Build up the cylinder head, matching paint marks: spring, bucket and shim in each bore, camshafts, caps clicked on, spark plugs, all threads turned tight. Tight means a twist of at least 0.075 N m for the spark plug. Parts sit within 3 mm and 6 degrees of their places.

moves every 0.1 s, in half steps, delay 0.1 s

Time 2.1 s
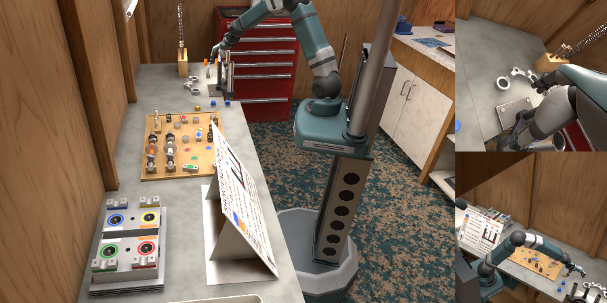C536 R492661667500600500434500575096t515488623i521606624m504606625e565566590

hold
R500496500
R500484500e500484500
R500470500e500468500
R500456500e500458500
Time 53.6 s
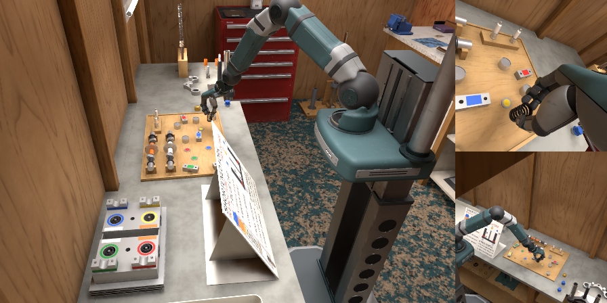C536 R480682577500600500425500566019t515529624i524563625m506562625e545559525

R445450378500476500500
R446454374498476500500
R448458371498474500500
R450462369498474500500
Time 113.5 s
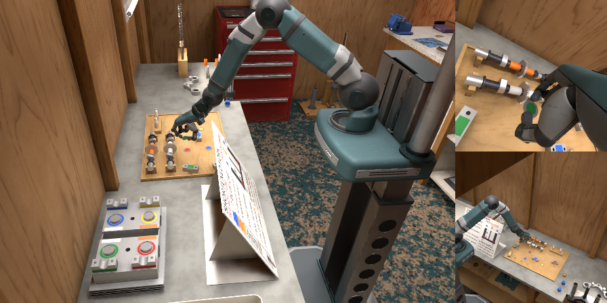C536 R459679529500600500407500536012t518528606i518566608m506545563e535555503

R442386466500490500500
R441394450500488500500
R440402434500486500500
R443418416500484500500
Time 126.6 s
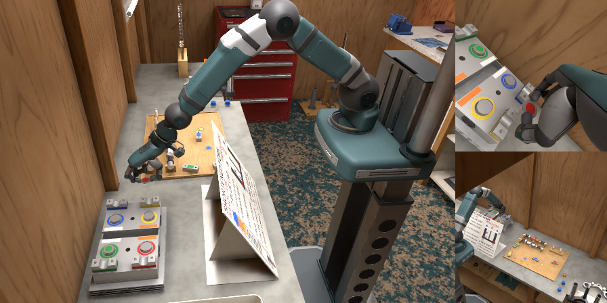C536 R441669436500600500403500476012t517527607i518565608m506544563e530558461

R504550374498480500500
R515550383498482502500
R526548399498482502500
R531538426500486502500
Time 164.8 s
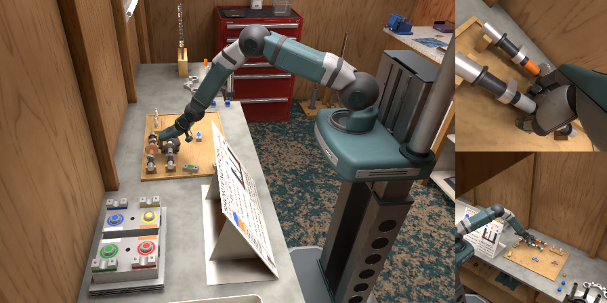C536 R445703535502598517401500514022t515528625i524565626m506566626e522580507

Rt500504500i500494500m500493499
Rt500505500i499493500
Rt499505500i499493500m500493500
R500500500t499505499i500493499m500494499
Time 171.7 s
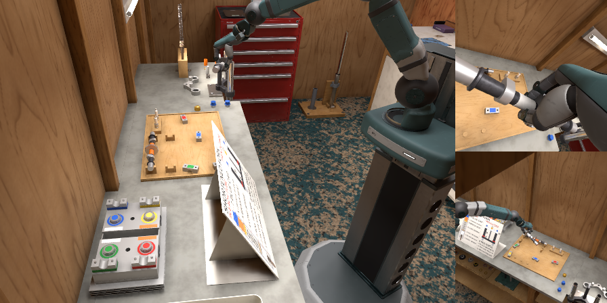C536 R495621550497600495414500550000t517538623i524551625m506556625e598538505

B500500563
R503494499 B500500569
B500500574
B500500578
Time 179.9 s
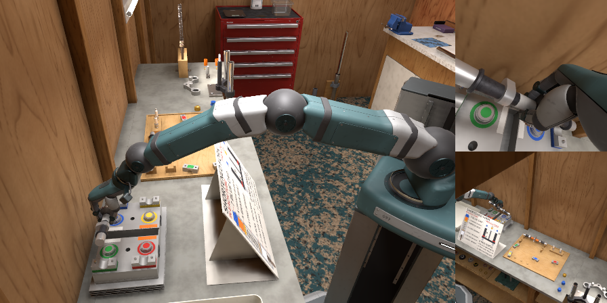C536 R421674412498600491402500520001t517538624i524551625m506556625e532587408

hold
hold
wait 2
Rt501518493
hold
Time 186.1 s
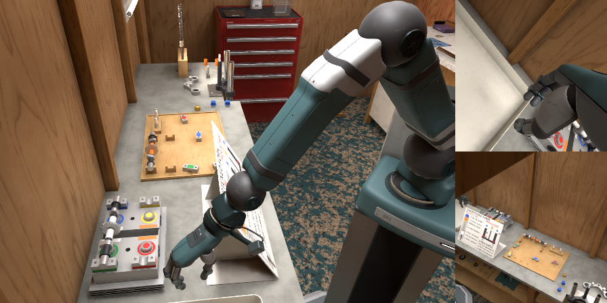C536 R485659356499600502406500467033t515523624i524571625m506571625e566539386

hold
hold
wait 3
R499502498
hold
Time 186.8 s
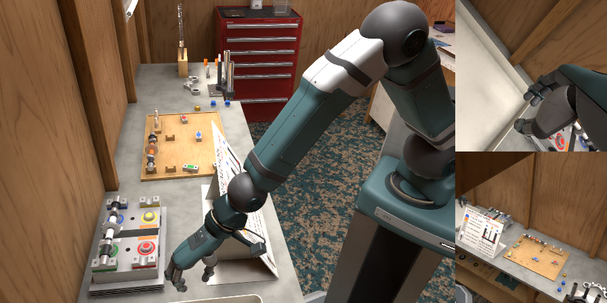C536 R485659356499600502406500467033t515523624i524571625m506571625e565539386

hold
hold
B498500502
B493500509
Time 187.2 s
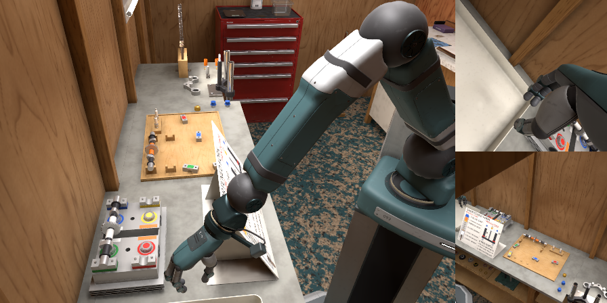C536 R485659355499600502406500466033t515523624i524571625m506571625e566539386

B486500517
B479500523
R503498501 B472500528
B465500535
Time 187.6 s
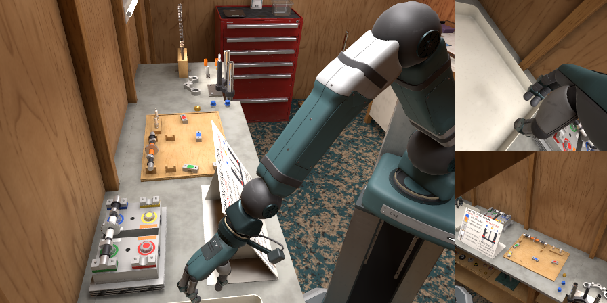C536 R496659349499600502409500458033t515523624i524571625m506571625e573539387

B459499543
R503500501 B454499552
B450499558
R502500499500498500500 B446498565
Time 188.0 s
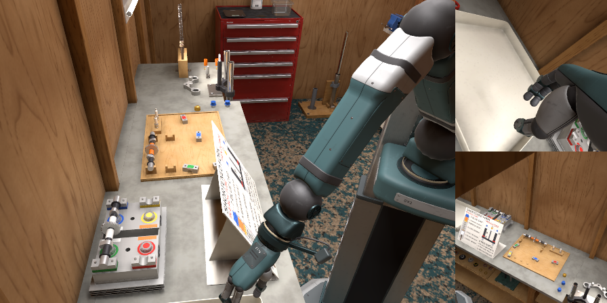C536 R519659346499600501418500443033t515523624i524571625m506571625e589539396

B442498573
B440497577
B439497579
B438496581
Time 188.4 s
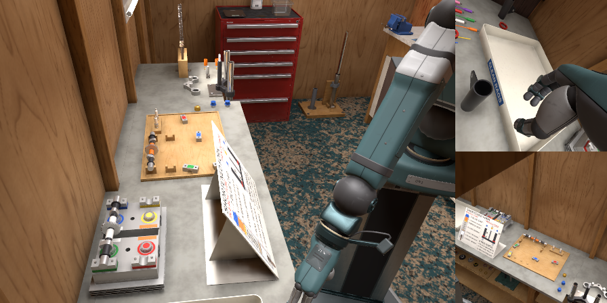C536 R551659346498600501433500425033t515523624i524571625m506571625e607539410

B438496581
R500500500 B439496581
B441496578
B444497574
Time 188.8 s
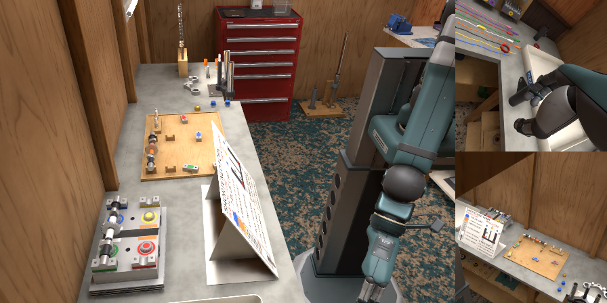C536 R583659353498600501453500412033t515523624i524571625m506571625e622539429

B448497568
B452497564
B457498558
B463498548
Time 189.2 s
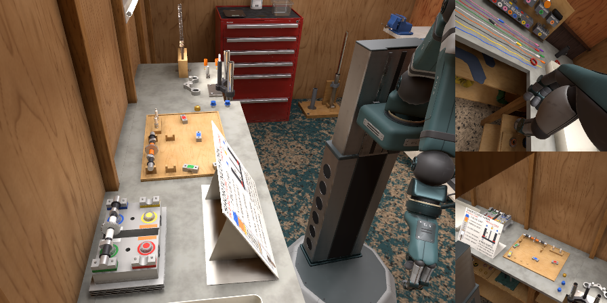C536 R607659364498600500471500404033t515523624i524571625m506571625e631539446

R498500499 B470499540
B476499532
R499502497 B483499523
B490499514
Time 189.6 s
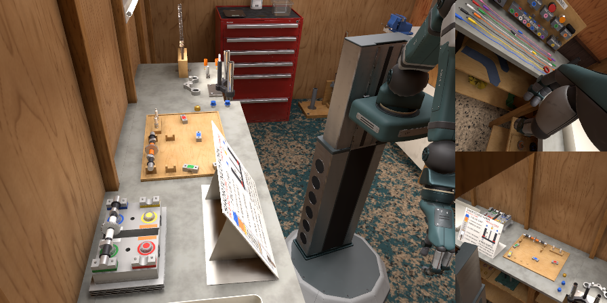C536 R618659372498600500480500402033t515523624i524571625m506571625e634539456

R497500498500502500500 B496499505
B494499499
R501500498500500500500 B486500494
B475500487
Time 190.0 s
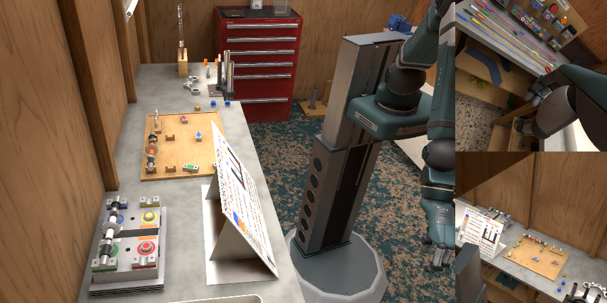C536 R617659374498600501480500402033t515523624i524571625m506571625e633539459

B466500479
R498498503 B458501473
B451501468
R499500502 B445502465
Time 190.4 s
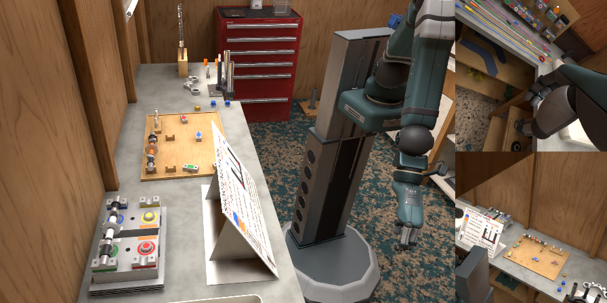C536 R602659392498600501474500403033t515523624i524571625m506571625e623539476

B440502462
B435503460
B432503460
R499498502 B430503459
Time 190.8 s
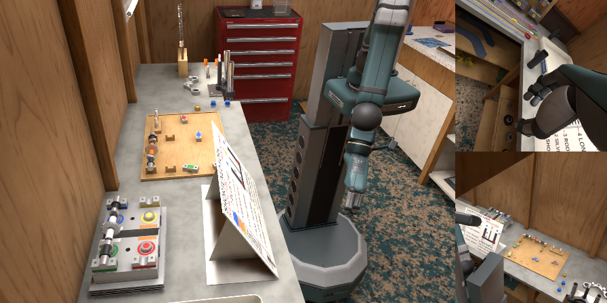C536 R579659423498600501464500407033t515523624i524571625m506571625e609539504

B429503460
B429504460
B431504461
B434503464
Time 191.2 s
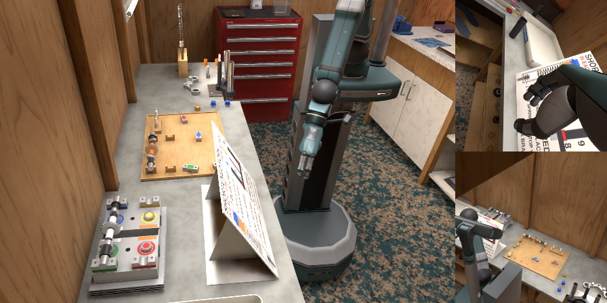C536 R556659465498600501451500413033t515523624i524571625m506571625e598539536

B438503468
B443503470
B449502474
B457502479
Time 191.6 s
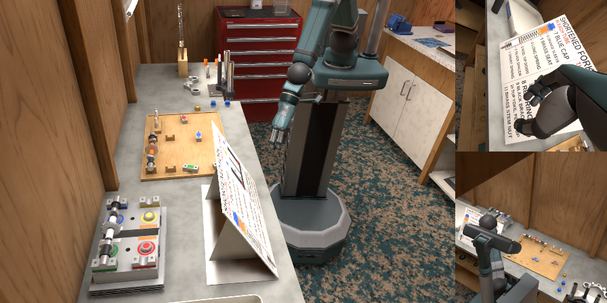C536 R545659492498600501444500417033t515523624i524571625m506571625e591539564

B464502482
R502502498 B472501486
B481501493
R500500498 B491501496
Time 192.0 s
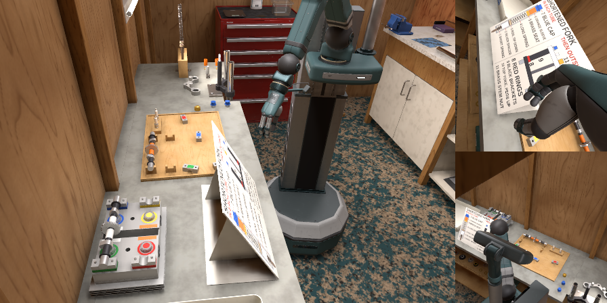C536 R540659508498600501441500419033t515523624i524571625m506571625e590539578

B499501495
B503501486
B505501473
R498500502 B507501459
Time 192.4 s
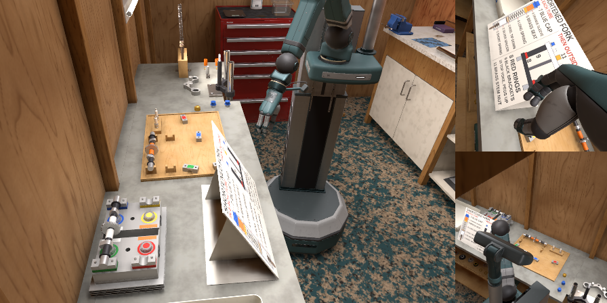C536 R536659510498600501438500421033t515523624i524571625m506571625e588539578

B510501448
B512500439
R498500500 B514500431
R498500502 B515500425
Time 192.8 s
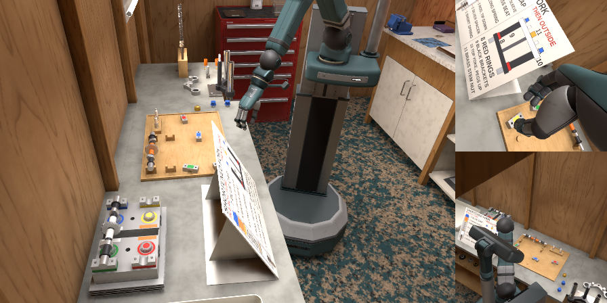C536 R516659522498600502426500433033t515523624i524571625m506571625e578539580

B515500420
B515500417
B516499417
B516499420
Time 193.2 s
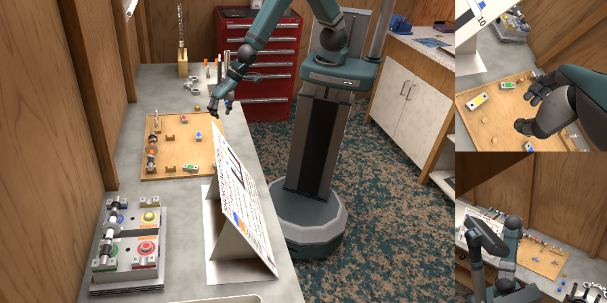C536 R489659546499600502411500454033t515523624i524571625m506571625e566539585

B515500424
B513500432
B511500440
B510500451
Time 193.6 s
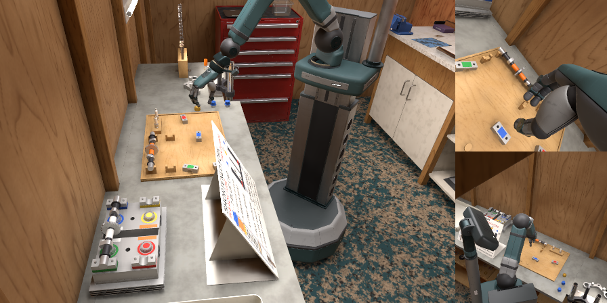C536 R476659565499600502405500469033t515523624i524571625m506571625e557539592

R500500500 B508500464
R501500497 B505500477
B502500489
R503498501
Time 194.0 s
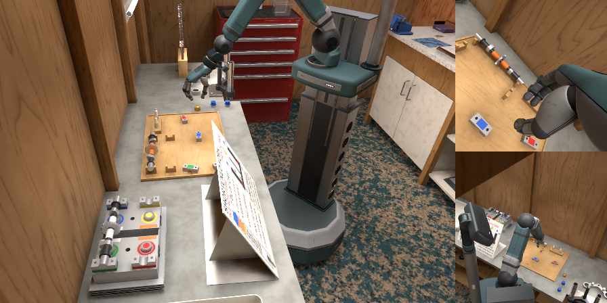C536 R470659574499600502403500477033t515523624i524571625m506571625e553539595

hold
hold
hold
hold
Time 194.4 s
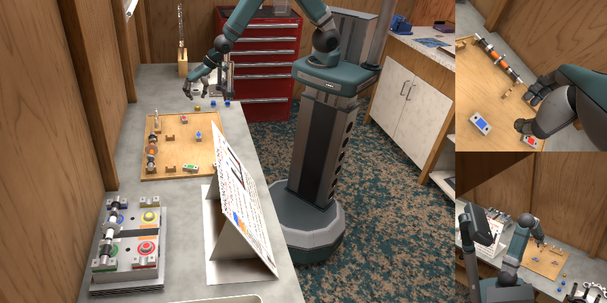C536 R471659573499600502403500476033t515523624i524571625m506571625e554539595

R500500500
hold
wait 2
E507500
E528501
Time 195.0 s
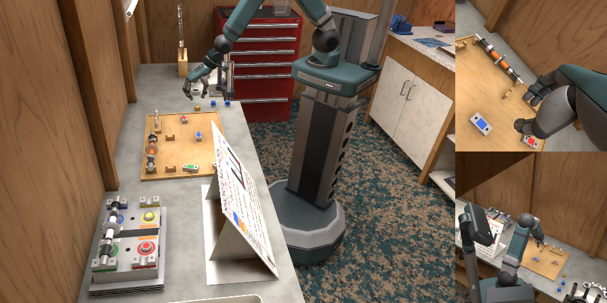C536 R471659573499600502403500476033t515523624i524571625m506571625e554539595

E559501
E592502
E621502
E640503
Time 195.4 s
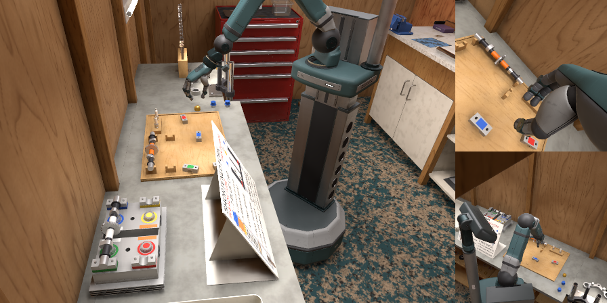C536 R471659573499600502403500476033t515523624i524571625m506571625e554539595

E648503
E642503
E625503
E597502
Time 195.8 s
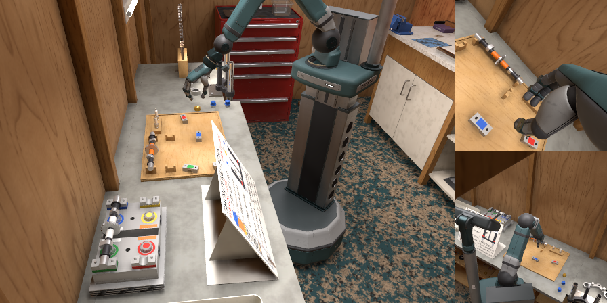C536 R471659573499600502403500476033t515523624i524571625m506571625e554539595

E561501
hold
hold
hold
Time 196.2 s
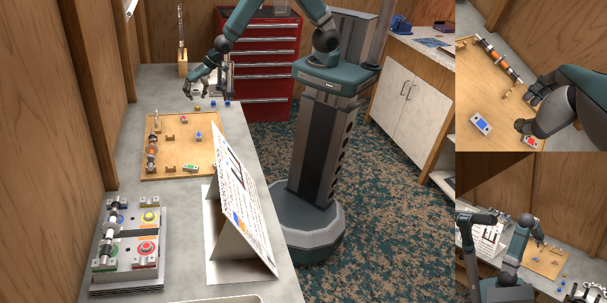C536 R471659573499600502403500476033t515523624i524571625m506571625e554539595

hold
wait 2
R484510485500498500500
R464520467500496500500
R440534446500492500500
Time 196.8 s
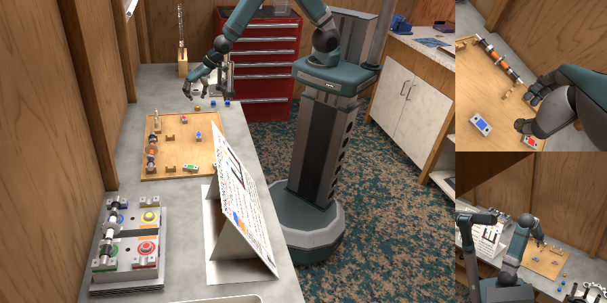C536 R469660571499600502403500475033t515523624i524571625m506571625e550542593

R426544430500490500500
R415550418500490500500
R408554414499490502500
R406556413499490502500
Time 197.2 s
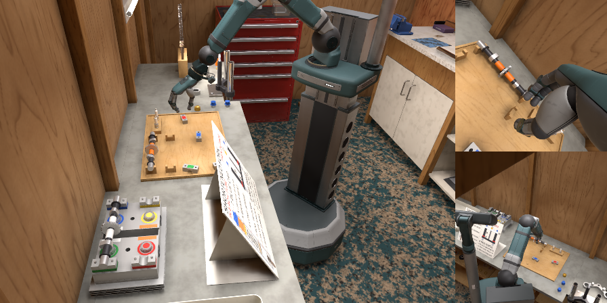C536 R452670556500600502405501469033t515523624i524571625m506571625e537558585

R409554412499490502500
R412550416499492502500
R420546424499494502500
R438536441499496502500
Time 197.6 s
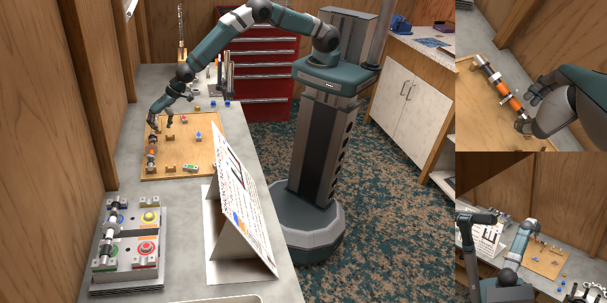C536 R433681539500600502407501463033t515523624i524571625m506571625e527584577

R456526457498496503500
R476512477
hold
hold
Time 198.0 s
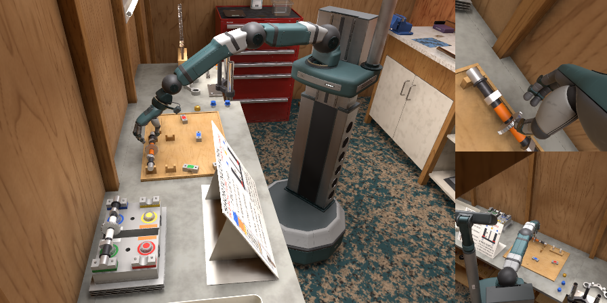C536 R425686531499600502408500461033t515523624i524571625m506571625e525597574

hold
R503518509500500500500
R505536518502500501500
R505542518
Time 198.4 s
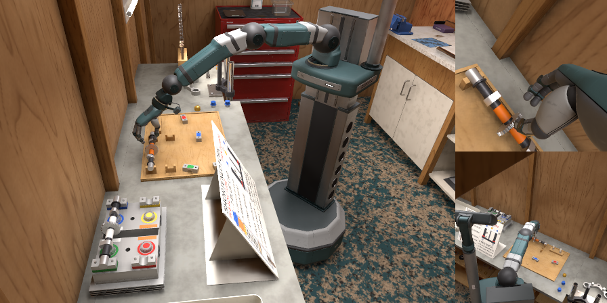C536 R426690533499600502408500461033t515523624i524571625m506571625e525597575

R504538512
R503536507
R501532503
R499528502
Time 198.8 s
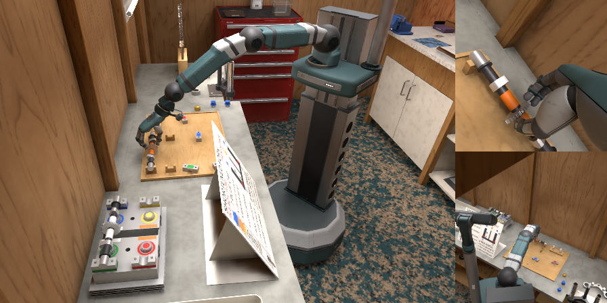C536 R426696535498600503408499461033t515523624i524571625m506571625e525602575

R500528500
R500528500
R502528501i500500501
R502518501m501500501
